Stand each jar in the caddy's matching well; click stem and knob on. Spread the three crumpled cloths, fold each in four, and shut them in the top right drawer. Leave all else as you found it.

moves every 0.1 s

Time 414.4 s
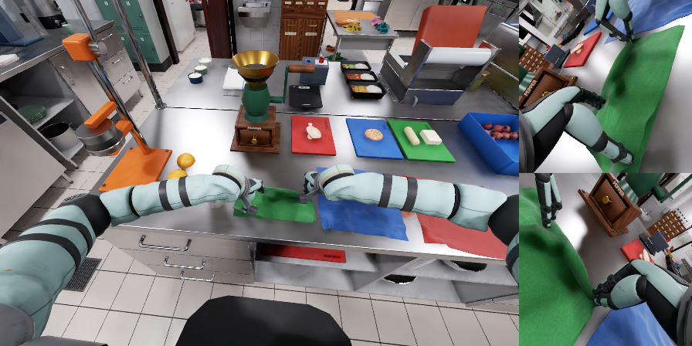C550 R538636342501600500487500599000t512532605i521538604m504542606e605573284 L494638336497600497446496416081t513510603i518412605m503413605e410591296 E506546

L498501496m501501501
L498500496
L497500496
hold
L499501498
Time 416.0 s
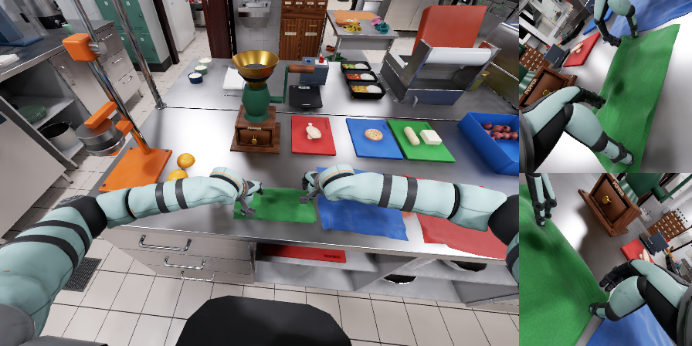C550 R538636342501600500487500599031t513518604i518561605m503562605e605573284 L492638334498600496446496416081t513510603i518412604m504411605e409591295 E506546

Rm500499500
Ri500499500
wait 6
Lm499503500
hold
hold
hold
R500496499t500496500i500503500m500503500 L500498499t500492502i500505501m500505501
R500492499t500491500i500509500m500509500 L500495499t500486501i500511501m501510500
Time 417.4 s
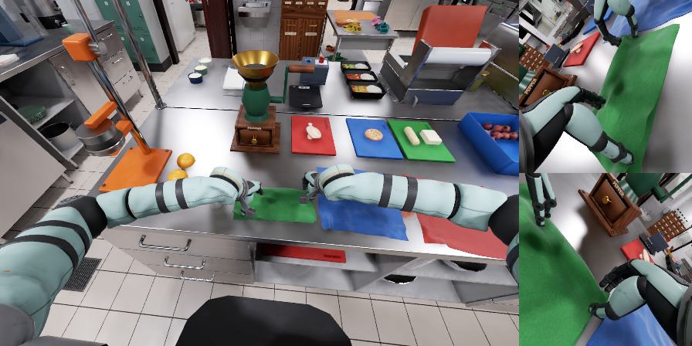C550 R538636342500600500487500599031t513518605i518561605m503561605e605573284 L492638334497600496446495416081t513509604i518413605m503414605e409591295 E506546

R499486499t500490500i500509500m500510500 L500489499t500485501i500513500m501512500
R499481499500498500500t500493500i500507500m500507500 L500484499t500489500i500511500m500512500
R497482499500493500500 L501482498500502500500t500497500i500501500m500502500
R494486500500488500500 L502481497501506500500t500490500i500506500m500505500
R492490501500485500500 L503485496501509500500t500499500i501500500m500501500
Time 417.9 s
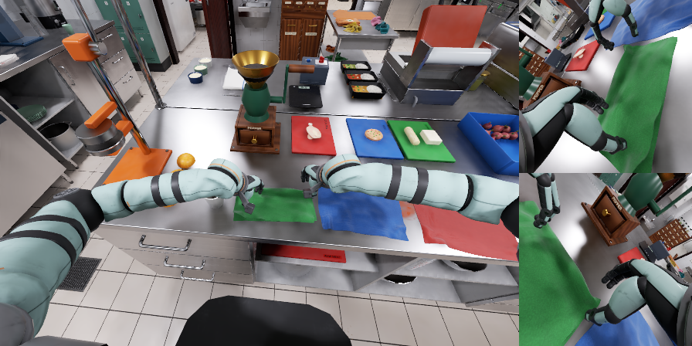C550 R537628342501600501477500597050t513508605i518570605m503571605e606568284 L493631334497600497443496418054t513493605i518426606m503426605e408587298 E506546

R491492501500484500500 L504490494500512499500t500493500i500504500m500503500
R491493501500484500500 L505492493500513499500t500502500i500501500
R491494501500483500500 L505492493501513499500
R492494501500483500500 L505492493501513499500
R492494500500484501500 L504492493501513499500
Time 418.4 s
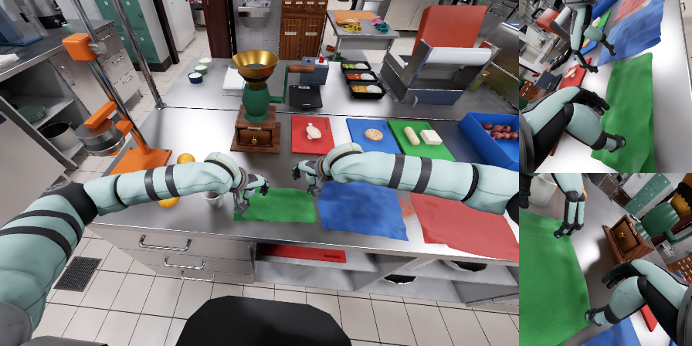C550 R532625343501600501448500585050t513508605i518571605m503571605e606564286 L496626331498600499425497434049t513491605i518429605m503429605e407584299 E506546

R491494500500484500500 L504493493500513499500
R491494501499483500500 L505493493500513499500
R490496501500483500500 L506493494500513499500
R489497501500484500500 L507495495500513499500
R488499500500483500500 L507498496500513499500
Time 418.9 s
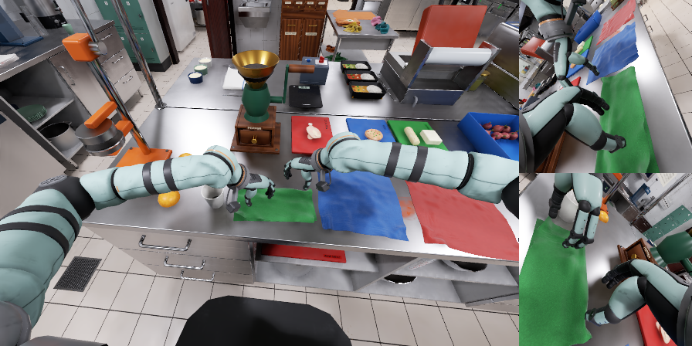C550 R527623344500600500424500565050t513508605i518571605m503571605e603561289 L499624328499600499411499455050t513491605i518429605m503429605e407581300 E506546

R487500500500483500500 L508500497500513499500
R487501500500483501500 L510501497500513500500
R487502501500483500500 L510502497500513500500
R487502501500484500500 L509502497500513500500
R487502500501484500500 L509502497500513500500
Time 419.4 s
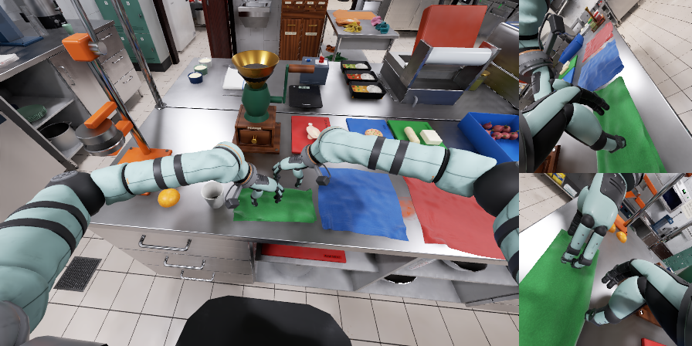C550 R520625345500600499407500538050t513508605i518571605m503571605e596564292 L504625327499600500402499478050t513491605i518429605m503429605e411580302 E506546

R487502500501483500500 L509502497500513500500
R488501500500483500500 L510501498500512500500
R489501500500485500500 L509501498500511500500
R490501500500488500500 L507501498500510500500
R493501500500491500500 L505501498500507500500
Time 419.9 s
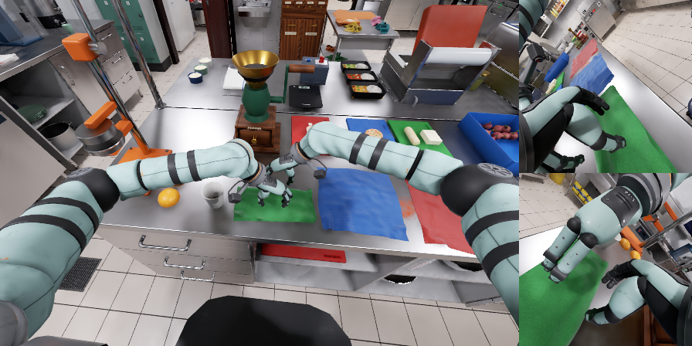C550 R513626345500600500400500510050t513508605i518571605m503571605e588569295 L509627326499600500400499501050t513491605i518429605m503429605e417581305 E506546

R496500499501495500500 L503500498500504500500
R498499499501498500500
hold
hold
hold
R500500499 L500501499
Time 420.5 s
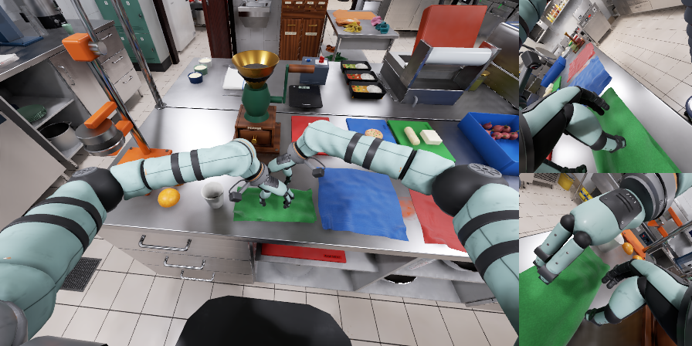C550 R512627346500600500400500505050t513508605i518571605m503571605e586570296 L509627326499600499400499504050t513491605i518429605m503429605e418581305 E506546

R500503499 L500503498
R499508498 L500507497500501499500
R498512498e494505501 L500511497
R498514498 L500513497501500499500
R498513498 L500512497501500499500
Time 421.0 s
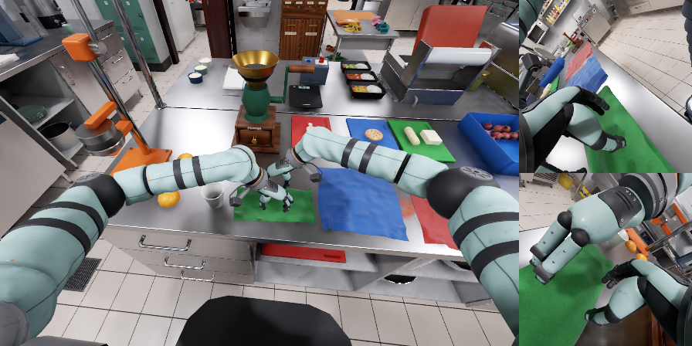C550 R511632345500600500400500505050t513508605i518571605m503571605e584572296 L510632325500600500400500505050t513491605i518429605m503429605e418584303 E506546

R499509498500500500500 L500509497
R500505498 L501505498
hold
R499499499
hold
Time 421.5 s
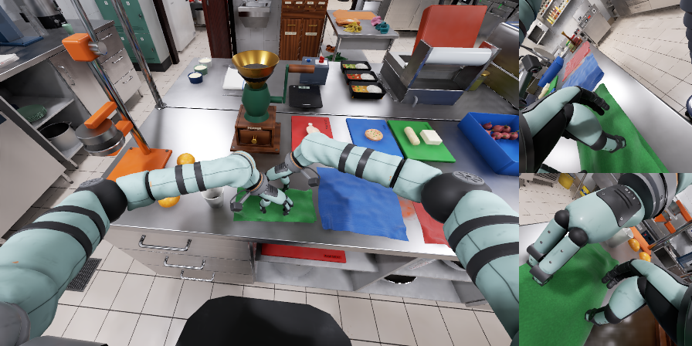C550 R511636345500600500400500505050t513508605i518571605m503571605e583574296 L510635325501600500400501505050t513491605i518429605m503429605e418586302 E506546

R500498499
hold
hold
R500499499 L500500498
R499501499500500501500 L499501498
R499502498 L500502499
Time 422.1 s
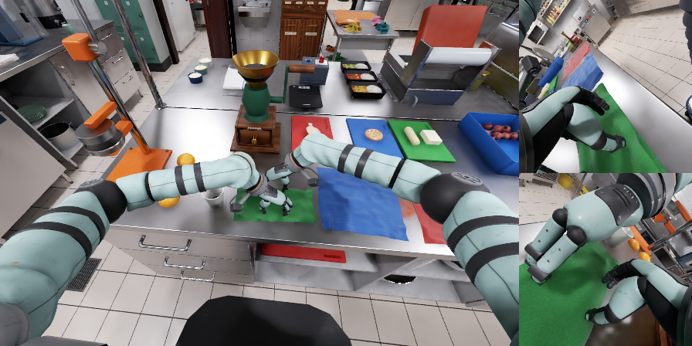C550 R511636345499600500400499505050t513508605i518571605m503571605e583575295 L510636324501600500400501505050t513491605i518429605m503429605e418587302 E506546

R500502498 L500502499
R500502499 L500502499
R500502499 L500502499
R500502499 L500502499
R500502499 L500502499
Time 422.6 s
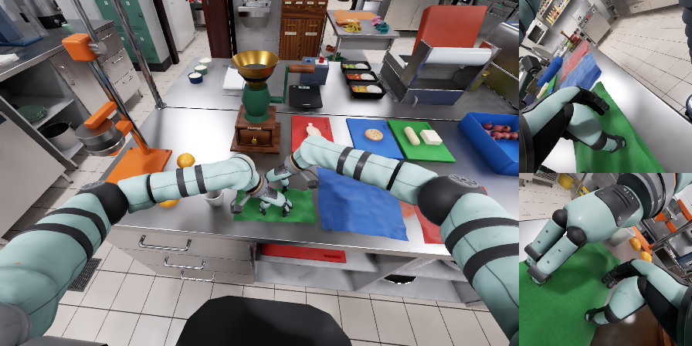C550 R511638345499600500400499505050t513508605i518571605m503571605e583576295 L510638324501600500400501505050t513491605i518429605m503429605e419588302 E506546

R500501498 L500502499
R500501498 L500501499
R500502499 L500502499
R500503499 L500503499
R500499499 L500499499
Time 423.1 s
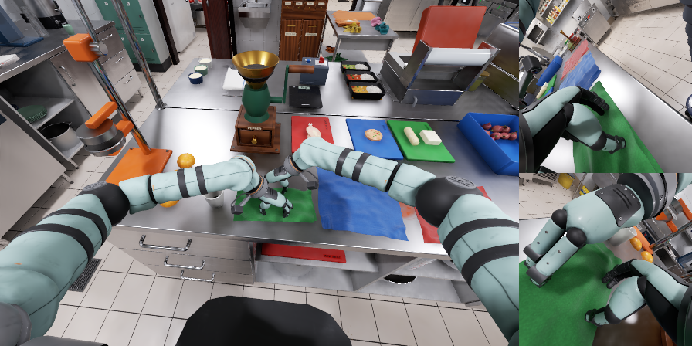C550 R510639346499600500400499505051t512507605i518571605m503570605e582577296 L510639325501600500400501505050t512492605i518429605m503429605e419588302 E506546

hold
R501499500 L500499500
hold
Rt500501500
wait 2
R500500499 L500500499
R500501499 L499502499t500501499
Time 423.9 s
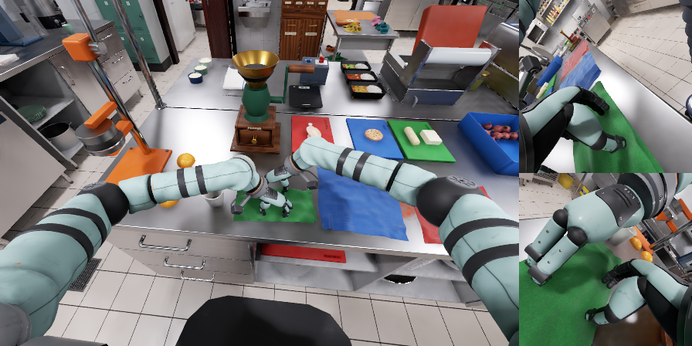C550 R511639345499600500400499505050t513508605i518571605m503571605e582577295 L510639325501600500400501505050t513492605i518429605m503429605e419588302 E506546

L499502499
R500502499 L500502499
L500503499
hold
Lt500500501
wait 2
Rt500505500i500495500m500495500 Lt500494500i500505500m500505500
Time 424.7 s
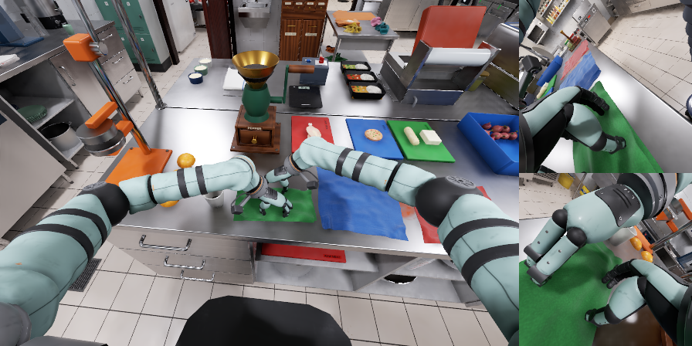C550 R511639346499600500400499505050t512508604i518570605m503571605e582577296 L510639325501600500400501505050t512492604i518429605m503429605e419588302 E506546

Lt500495500
Ri500495500m500495500 L499502499i500505500m500505500
Rt500505500i500495500m500495500 Lt500495500i500505500m500505500
Ri500495500m500495500 Li500505500m500505500
Rt501505500i500495500m500495500 Lt501495500i500505500m500505500
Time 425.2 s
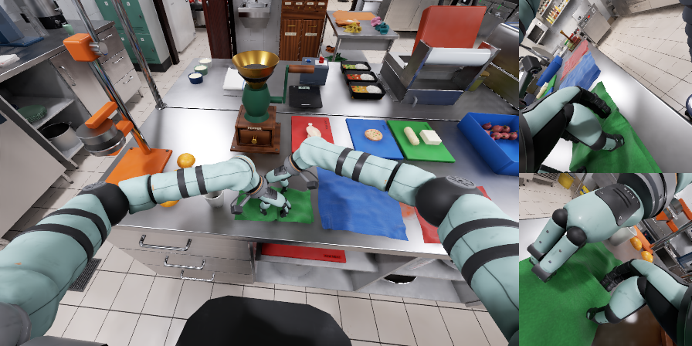C550 R511639346499600500400499505040t512511604i518564605m503563605e582577296 L510639325501600500400501505040t512488604i517435605m503436605e419588302 E506546

Rt501505500i500495500m500496500 Li500505500m500505500
Ri500495500m500496500 Lt501495500i500505500m500505500
Rt500505500i500495500m500496500 Li500505500m500505500
Rt500505500i500495500m500496500 Lt500496500i500505500m500505500
Rt500505500i500495500m500496500 L500503500t500495500i500505500m500505500
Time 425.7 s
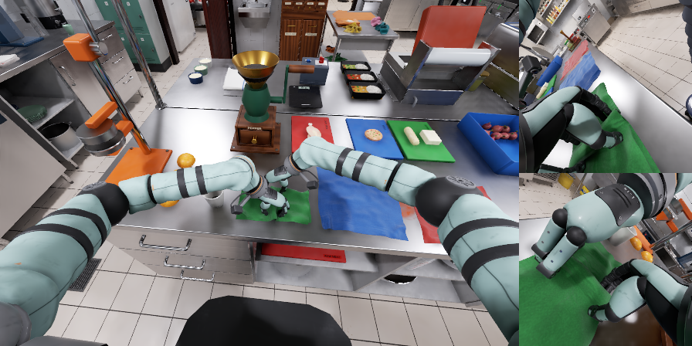C550 R511639346499600500400499505030t512515604i518557605m503557605e582577296 L510639325501600500400501505029t512484604i517442605m503443605e419588302 E506546

Rt500505500i500495500m500496500 Li500505500m500505500
Rt501505500i500495500m500496500 L500502499t500495500i500504500m500505500
Rt501505500i500495500m500496500 Lt500495500i500504500m500505500
Rt501505500i500495500m500496500 Lt500495500i500504500m500505500
Rt500505500i500495500m500496500 Lt501495500i500504500m500505500
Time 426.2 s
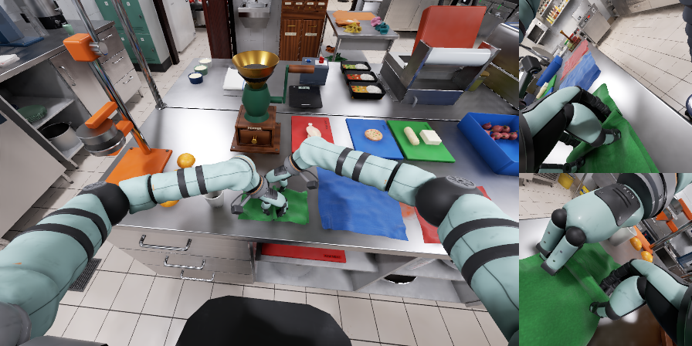C550 R511639346499600500400499505017t512521605i518549605m503550605e582577296 L510639325501600500400501505017t512479605i517450605m503451605e419588302 E506546

Rt500505500i500495500m500496500 Lt501495500i500504500m500505500
Rt500506500i500494500m500496500 Lt501494500i500504500m500506500
Rt500506500i500494500m500496501 Lt500494500i500504500m500506500
Rt500506500i500493499m500496501 Lt500494500i500504501m500506500
Rt500502500i500493498m500495500 Lt500494500i500504500m500506500
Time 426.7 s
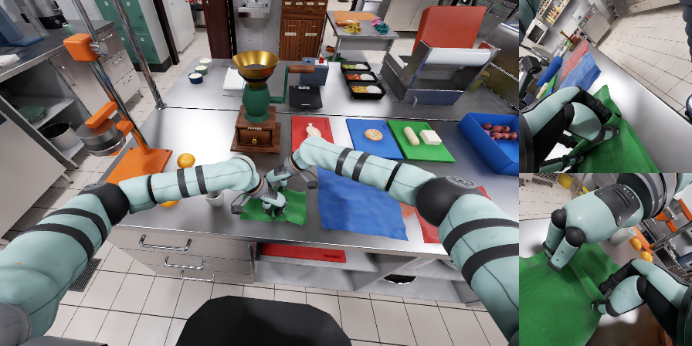C550 R511639346499600500400499505009t512523605i518544606m503545606e582577296 L510639325501600500400501505005t512474605i517455606m503458606e419588302 E506546

Ri500496499m500494499 Lt500493499i500506499
Rm500493499 Lt501495499m500502499
Rt501510498i499494498m500498499 Lt501491498m500503498
Rt501514497i499491497m500499499 Lt501487496i499507497m501505497
R501502500t502516496i499490496m500499498 Lt502486496i499508497
L500502500
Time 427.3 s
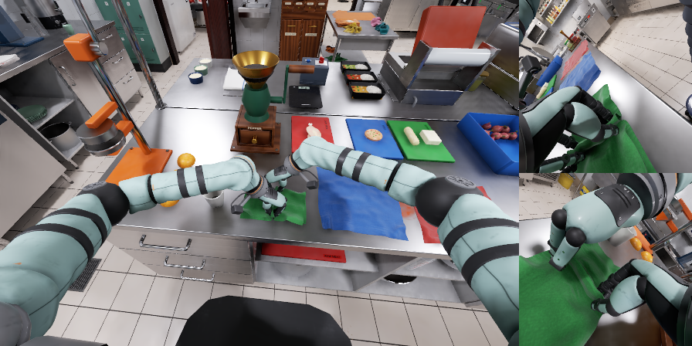C550 R511639346499600500400499505004t512525605i519543606m503541605e582577296 L510639325501600500400501505002t512473605i517458606m504460606e419588302 E506546

hold
L500502499
hold
Rm501497499
R501502499
L500503499
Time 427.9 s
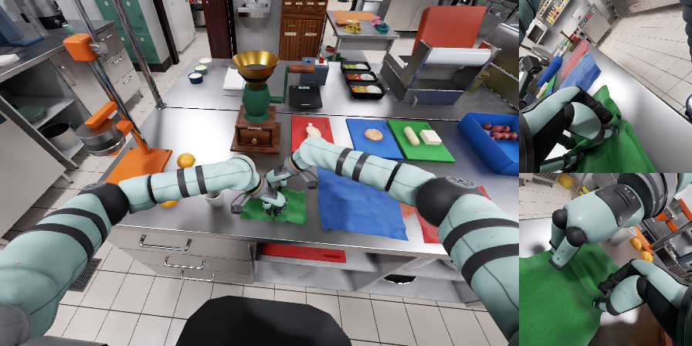C550 R511639346499600500400499505001t512527605i519541605m504541605e582577296 L510639325501600500400501505002t512473605i517458606m504460606e419588302 E506546

hold
R501503500
R501502500 L500502499
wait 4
R501500500t502516495i497489496m500496498 L500500499t502482494i499510496m500506497
R501497500t502518494i497488495 L500497499t502480493i499512495m500507496
R500490499m500495498 L500491499
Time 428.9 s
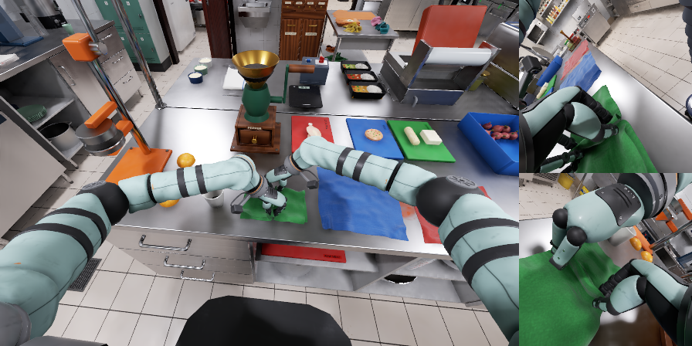C550 R511638345499600500400499505001t512528605i517540605m504541605e582577295 L510638325501600500400501505001t512472605i515458605m504460606e419588302 E506546

R499483499t503519493i499489495m500494497 L499484499500499500500
R498479498500500499500 L497479499
R496477498 L496477498
R494477499i498488495 L494477499
R493477499 L492478499499500500500
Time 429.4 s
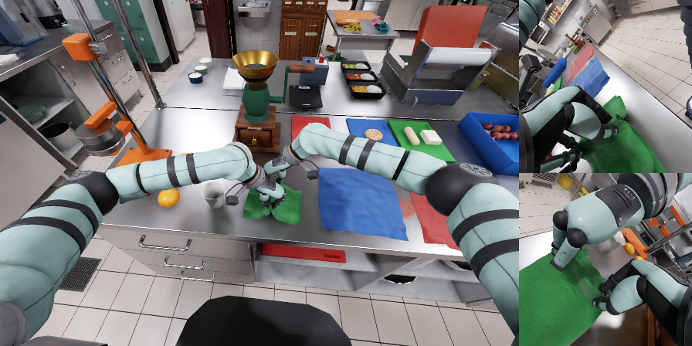C550 R508627345500600500400500505000t512528605i517540605m502541605e584571297 L507627325501600500400501504000t511472605i514458605m504460606e416582304 E506546

R492478500 L491478500
R491478500 L491478500
R490479499 L490479499
R490478499 L490479498
R491478499 L490478499
